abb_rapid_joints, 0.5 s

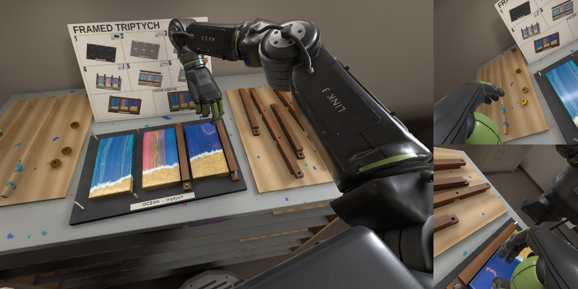R joints 99 13 -117 43 -52 116 22, 518 -187 93, -1 -1 -100, -99 -10 1, 29, tips 15 25 125, 24 69 126, 6 69 126, -10 40 66, -21 39 60. L joints 84 66 -57 124 72 -92 52, 442 266 213, 1 0 -100, -100 1 -1, 96, tips 15 15 122, 21 -108 123, 4 -109 124, -12 -110 120, -28 -107 100. Torso joints 382. Base. Head -23 50. Camera 95 -28 496, 59 -25 -77, -38 -92 0
T_ROB_R: MoveAbsJ [99.1,12.7,-117.2,42.7,-52.0,115.6,21.7], vmax, fine, tool0;
T_ROB_R: g_MoveTo 28.7;
T_ROB_R: Set_thumb [15.2,25.1,124.5];
T_ROB_R: Set_index [23.8,68.7,125.6];
T_ROB_R: Set_middle [6.0,68.9,125.5];
T_ROB_R: Set_ring [-9.8,40.2,66.3];
T_ROB_R: Set_little [-21.3,38.8,59.7];
T_ROB_L: MoveAbsJ [83.9,66.3,-57.1,124.4,72.1,-91.9,52.3], vmax, fine, tool0;
T_ROB_L: g_MoveTo 96.0;
T_ROB_L: Set_thumb [15.4,15.1,121.5];
T_ROB_L: Set_index [21.1,-108.4,122.6];
T_ROB_L: Set_middle [4.2,-109.4,123.8];
T_ROB_L: Set_ring [-12.3,-109.9,119.9];
T_ROB_L: Set_little [-28.2,-107.4,100.3];
Set_torso [381.8];
Set_base [0.0,0.0,0.0];
Set_head [-22.6,49.9];

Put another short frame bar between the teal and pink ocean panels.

T_ROB_R: MoveAbsJ [95.9,20.2,-113.9,30.6,-42.9,111.9,44.2], vmax, fine, tool0;
T_ROB_R: g_MoveTo 30.4;
T_ROB_R: Set_thumb [15.2,24.1,124.5];
T_ROB_R: Set_middle [6.0,69.6,125.6];
T_ROB_R: Set_ring [-9.8,40.3,66.5];
T_ROB_R: Set_little [-21.1,38.9,60.0];
T_ROB_L: Set_thumb [16.0,14.2,121.7];
T_ROB_L: Set_middle [4.2,-109.4,123.7];
T_ROB_L: Set_little [-28.5,-108.7,99.3];
Set_base [0.0,-0.1,0.0];
Set_head [-22.5,49.9];
